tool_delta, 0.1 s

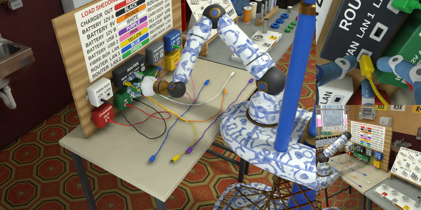R -178 794 1228, -78 23 58, 18 97 -14, 29, tips 0 -25 148, 18 11 146, -18 10 147. Base. Camera 975, -5 60 80, 100 8 0

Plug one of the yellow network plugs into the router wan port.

R501504492507500500497t500503499i500500500m500500500 B500500500
